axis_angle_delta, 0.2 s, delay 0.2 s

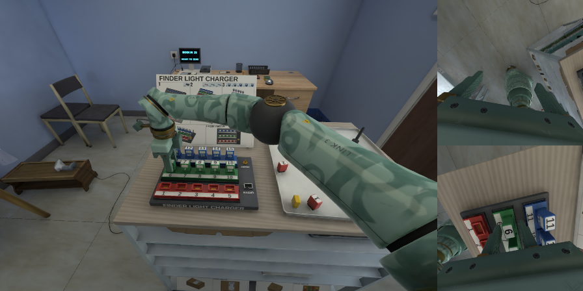R 601 -29 71, 0 1 -100, 91 -41 0, 37. L 380 377 231, 0 0 -100, 34 -94 0, 110. Base. Head -21 39. Camera 169 -31 469, 73 -28 -62, -36 -93 0

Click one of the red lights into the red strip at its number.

right position: -0.1 -0.1 4.4; rotation: 0.31 -0.18 -0.93 1.1; gripper: 4.1
left position: 0.0 0.0 0.0
base: 0.0 0.0 0.0
